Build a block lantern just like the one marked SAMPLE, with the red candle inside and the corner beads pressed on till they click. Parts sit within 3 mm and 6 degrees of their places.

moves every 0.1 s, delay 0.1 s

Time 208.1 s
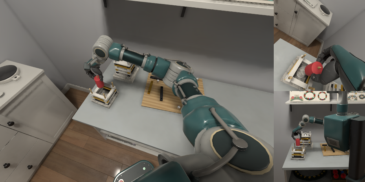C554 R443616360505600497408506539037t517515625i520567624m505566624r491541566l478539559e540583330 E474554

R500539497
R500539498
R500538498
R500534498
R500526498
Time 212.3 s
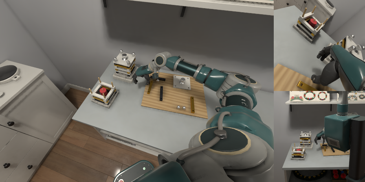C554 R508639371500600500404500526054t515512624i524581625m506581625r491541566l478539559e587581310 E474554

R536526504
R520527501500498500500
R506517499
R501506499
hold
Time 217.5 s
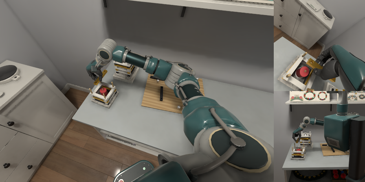C554 R440618361501600499405502531013t516533625i522561627m504560626r490540566l479539560e542584329 E474554

R472505493t498504498m500497498
R487506496t498506497m500496498
R496502498t500511497m500495498
Rt501516496m500494498
Rt503520495
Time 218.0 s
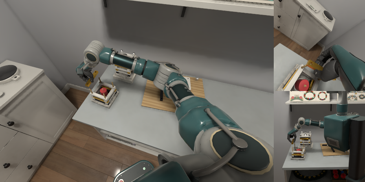C554 R430619359502600500405502531014t513530625i522558626m504559625r490540566l479539560e530585329 E474554

R500500499500501500500
R500502499500502500500
R500504498499503501500t500505499m501498499
R500506498499505501500t500506499m501496498
R500507499500505501500t500509498m501495497
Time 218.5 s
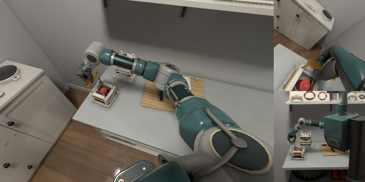C554 R430620359501600499406502534014t514531625i522559626m504560626r490540566l479539560e530585329 E474554

R500508498500505501500t501513497m500494497
R500509498500505501500t502517495m500493497
R500511498500504501500t503520494m500492497
R500512498e501503499
R500510498500501500500
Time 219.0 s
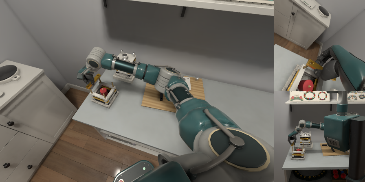C554 R430625359499600498409500542013t514531625i522559626m504559625r490540566l479539560e531588328 E474554

R500506499
R499506499
R499507498t499504499m500498500
R500507498t499507498
Rt500509497m500497499
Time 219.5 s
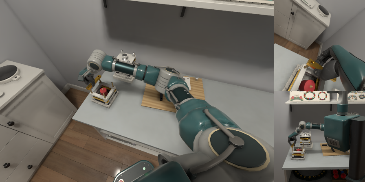C554 R430627359499600498410500543014t515531625i522559626m504560626r490540566l479539560e531589328 E474554

Rt501513496m500495498
Rt502516495m500495497
R500501499t502519495m500494497
R500496498501498502500
R500490498502496504500
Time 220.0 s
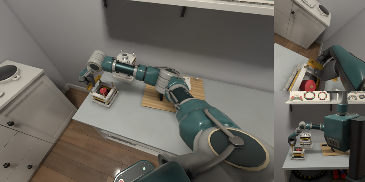C554 R430628359499600498409500543013t514532625i522560626m504559626r490540566l479539560e531589327 E474554

R501486498503495505500
R500486498503496505500
R500492498
R499497498500499501500
hold
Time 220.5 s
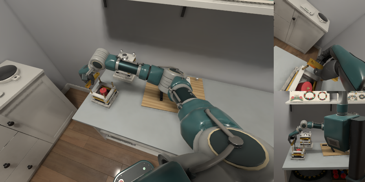C554 R430623359492600502407492537013t514532625i522560627m503560626r490540566l479539560e535589327 E474554

hold
R500501499499500499500
R501503499498499498500
R500505499497499498500
R500506499496499498500
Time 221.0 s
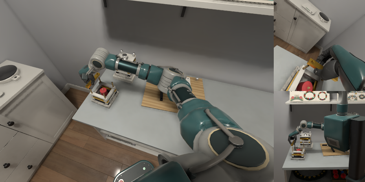C554 R431624359494600499407494536013t514532625i522560627m503560626r490540566l479539560e534589327 E474554

R500508499
R501508499498500499500
R501508499
R500506499
R499506498
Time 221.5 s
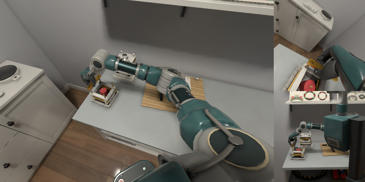C554 R431628359495600495407497536013t514532625i522560627m503560626r490540566l479539560e533590327 E474554

R500505498
R500503498
hold
hold
R499506499
R500513499
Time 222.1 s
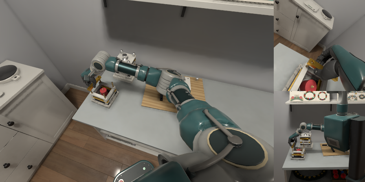C554 R431630359495600495407498536013t514532625i522560627m503560626r490540566l479539560e533591326 E474554

R500518498
R500519498
R500517498
R500512498
R500506498
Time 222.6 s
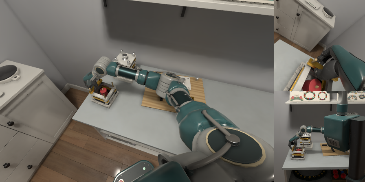C554 R431638359495600495407498536013t514532625i522560627m503560626r490540566l479539560e533594325 E474554

Rt499503499m501498499
Rt500504498m501496499
R500502499t500506498m501495499
Rt500507498i500494498m501496499
Rt500503500i500499500m500499500
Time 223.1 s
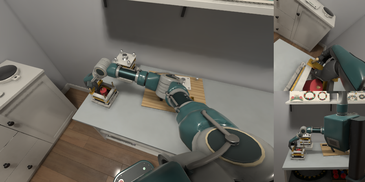C554 R431640359495600495407497536014t514530625i522559626m504559626r490540566l479539560e533595324 E474554

Rt500501500i500502500m499502500
Rt500499500i500502500m499503500
Rt500499500i499502500m499503500
Rt500497500i499502500m500503500
R499498498t500495500i499507500m500505500
R499488498i501508499m501506499
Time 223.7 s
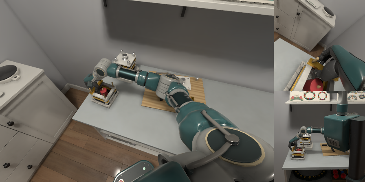C554 R431640359495600495407498536019t514529625i521562626m504563626r490540566l479539560e533595324 E474554

R499477499t501497499i502505499m502504499
R499468500t501500499
R499465499
R499467499i501500500e500484508
R500474499
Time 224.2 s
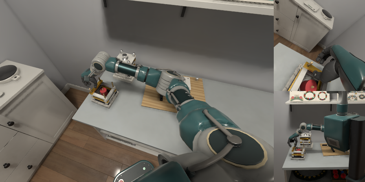C554 R431629359495600495407497536028t515525624i523569625m506568625r490540566l479539560e533591326 E474554

R500486499
hold
hold
R499499498
Re494512494
R499499498e489524488
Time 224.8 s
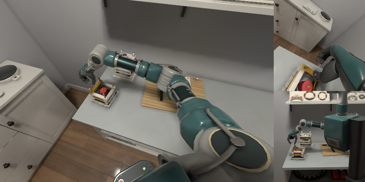C554 R431622359495600495407498536028t515525624i524569625m506568625r490540566l479539560e533587328 E474554

Re486530483
Re484528482
Re481526481
R499500498e479525480
Re477523479
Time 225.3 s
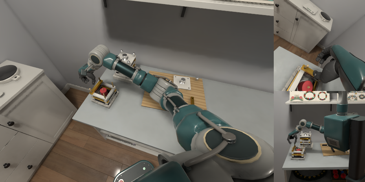C554 R431622359495600495407497536028t515525624i524569625m506568625r490540566l479539560e526600320 E474554

Re476520479
Re474517478
R499499498e472515477
Re477510482
R500500498
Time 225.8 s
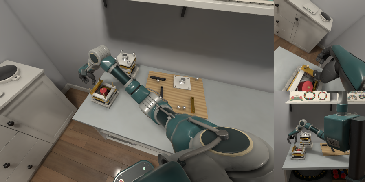C554 R431622359495600495407497536028t515525624i524569625m506568625r490540566l479539560e514611309 E474554

hold
hold
hold
R514500496e517501505
R530502495501499499500e538503509
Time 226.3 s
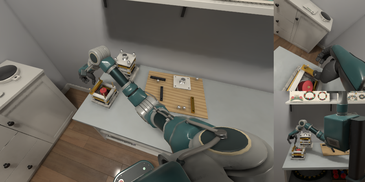C554 R431622359495600495407497536028t515525624i524569625m506568625r490540566l479539560e511612307 E474554

R546505493501498499500i500499500e552505508
R552505492
R555506491500498499500
R555505491500497499500
R555505491501497499500
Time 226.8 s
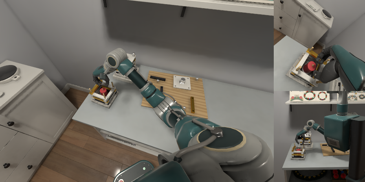C554 R453624356497600497406498533028t515525624i524568625m506568625r490540566l479539560e534616307 E474554

R555506491
R555506491500498499500
R556506492500498498500
R556506492500498498500e544498479
R555507491500498499500
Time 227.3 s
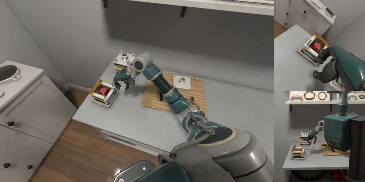C554 R481627352498600499404499529028t515525624i524568625m506568625r490540566l479539560e559618299 E474554

R555507491500498499500
R556507491501498499500
R555508491501498499500e538491471
R555508491500498499500e533491470
R555508491500498499500e529491470
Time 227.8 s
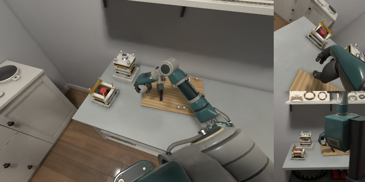C554 R510631348499600500403499526028t515525624i524568625m506568625r490540566l479539560e580614285 E474554

R555508492500498499500e526490470
R555509491500498499500e521491471
R555509491500498499500e517492472
R555510490499498499500e514494474
R555510490499498499500
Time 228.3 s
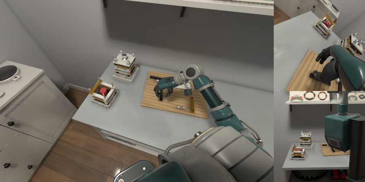C554 R538636344500600501402499522028t515525624i524568625m506568625r490540566l479539560e592610269 E474554

R555510491499498499500
R555510491500498499500
R554510491500498499500
R554510490499498499500
R554510491499498500500
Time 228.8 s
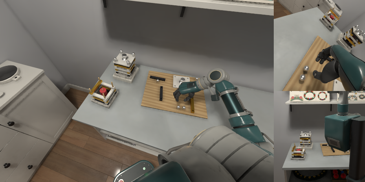C554 R566641340500600501402500518028t515525624i524568625m506568625r490540566l479539560e598607259 E474554

R551512492500498500500
R536517493500498499500
R519521495
R506516497
hold
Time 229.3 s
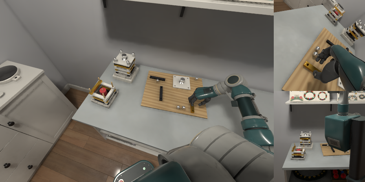C554 R587649337499600500401499515028t515525624i524568625m506568625r490540566l479539560e599604256 E474554

R499500500
hold
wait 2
R499499500
R498499501
hold
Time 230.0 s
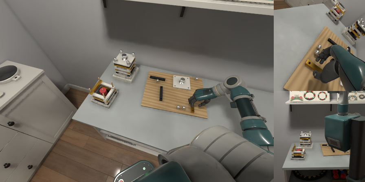C554 R588650337500600500401500515028t515525624i524568625m506568625r490540566l479539560e599605256 E474554

hold
hold
R496509501
R494518502500499500500
R494521502
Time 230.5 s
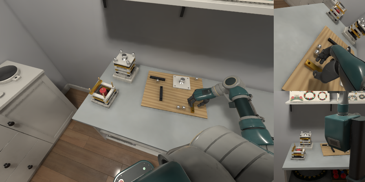C554 R587653338500600500401500515028t515525624i524568625m506568625r490540566l479539560e599605257 E474554

R497516501
R499510499
R499503499
hold
hold
Rt501509500i498493500m498491500
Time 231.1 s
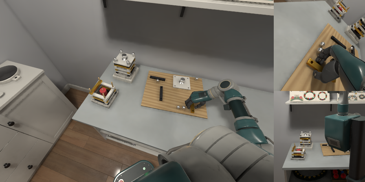C554 R586659338500600500401500515028t515525624i524568625m506568625r490540566l479539560e597607258 E474554

hold
Ri498492500m499492500
Ri499494500
Rt500506500i499491499m500495500
Rt500509499i499490498m500494499
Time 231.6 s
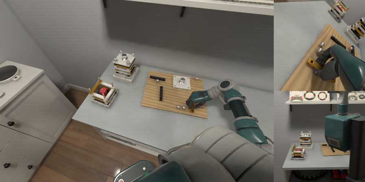C554 R586658338500600500401500515015t516531625i521561626m504560626r490540566l479539560e597607258 E474554

Rt500512498i498487496m500493498
Rt501515496i499487495m501493497
Rt501518494i499490496
Rt501520493i500492497m501495496
hold
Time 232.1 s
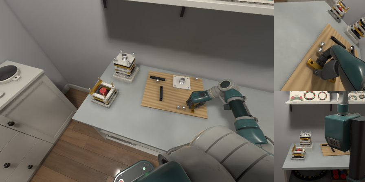C554 R586658338500600500401500515013t515531625i520559626m504558626r490540566l479539560e597607258 E474554

R499500499
hold
hold
R497486500
R493472500
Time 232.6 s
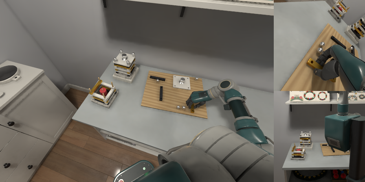C554 R586658338500600500401500515013t515532625i520560626m505560625r490540566l479539560e597607258 E474554

R480465502500501500500
R465467503
R453473505500502500500
R448480505
R446484505501502500500
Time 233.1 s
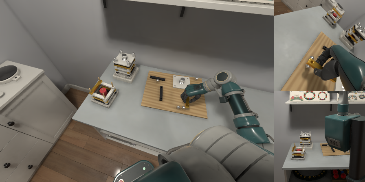C554 R571643340501600500401501517013t515532625i520560626m505560625r490540566l479539560e598606258 E474554

R446484505501502501500
R446484505500502501500
R446485505500502501500
R446485504
R446485504501502501500
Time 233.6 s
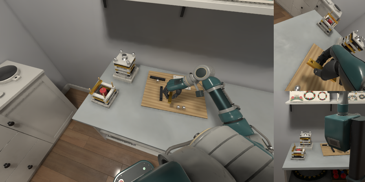C554 R544635342501600500402501520013t515532625i520560626m505560625r490540566l479539560e595609266 E474554

R446485504
R445486504500502500500
R445486504
R445486504500502501500
R445486504
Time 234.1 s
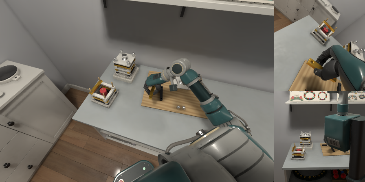C554 R516628345501600499403501523013t515532625i520560626m505560625r490540566l479539560e588610281 E474554

R445487503500502501500
R445488503e460509529
R445488503500502500500e457509527
R445488503e455506526
R446488503500502500500
